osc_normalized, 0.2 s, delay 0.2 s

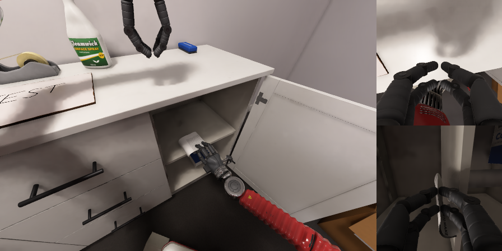R 631 69 482, 71 70 -6, -4 -4 -100, 0, tips 18 -9 147, 18 6 148, -18 8 148, -18 -7 148. L 563 207 921, 0 0 -100, 49 -87 0, 4, tips 18 10 147, 18 -10 147, -18 -10 147, -18 10 147. Head 16 44. Camera 247 23 1001, 69 20 -70, 28 -96 0

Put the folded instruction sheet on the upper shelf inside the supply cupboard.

[0.068, -0.071, -0.051, 0.000, 0.000, 0.000, 1.00, 0.000, 0.000, 0.000, 0.000, 0.000, 0.000, 0.000, 0.000, 0.000, 0.000, 0.000, 0.000, 0.000, 0.000, 0.000, 0.000, 0.000, 0.000, 0.94, 0.000, 0.000, 0.000, 0.000, 0.000, 0.000, 0.000, 0.000, 0.000, 0.000, 0.000, 0.000, 0.000, 0.000]
